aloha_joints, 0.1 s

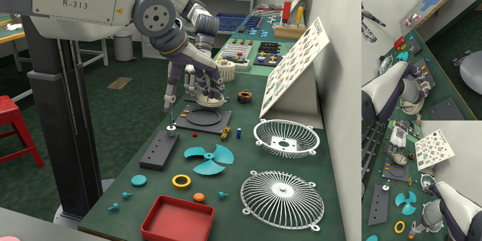R joints 108 75 -118 118 105 -44 -27, 458 -259 193, 0 -1 -100, 49 87 -1, 96, tips 15 -12 123, 21 106 124, 4 106 125, -13 107 122, -28 104 102. L joints 46 48 -71 121 73 -57 -26, 370 74 65, 0 1 -100, -1 100 1, 16, tips 15 -30 124, 24 -60 125, 7 -61 125, -10 -43 56, -22 -42 51. Torso joints 730. Base. Camera 628 -820 459, -28 83 -48, 95 32 0
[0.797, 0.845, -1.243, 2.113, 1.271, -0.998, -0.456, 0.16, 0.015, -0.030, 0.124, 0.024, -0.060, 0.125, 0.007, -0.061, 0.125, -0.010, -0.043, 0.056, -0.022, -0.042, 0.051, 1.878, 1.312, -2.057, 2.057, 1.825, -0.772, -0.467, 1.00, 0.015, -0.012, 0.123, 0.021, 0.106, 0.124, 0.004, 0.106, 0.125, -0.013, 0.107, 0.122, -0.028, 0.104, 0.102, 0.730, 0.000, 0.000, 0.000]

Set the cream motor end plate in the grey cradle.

[0.806, 0.706, -1.271, 2.078, 1.177, -1.025, -0.357, 0.01, 0.019, -0.063, 0.109, 0.020, -0.042, 0.118, 0.005, -0.046, 0.118, -0.010, -0.044, 0.055, -0.021, -0.042, 0.051, 1.878, 1.314, -2.056, 2.058, 1.825, -0.772, -0.467, 1.00, 0.015, -0.012, 0.123, 0.021, 0.106, 0.124, 0.004, 0.106, 0.125, -0.013, 0.107, 0.122, -0.028, 0.104, 0.102, 0.730, 0.000, 0.000, 0.000]
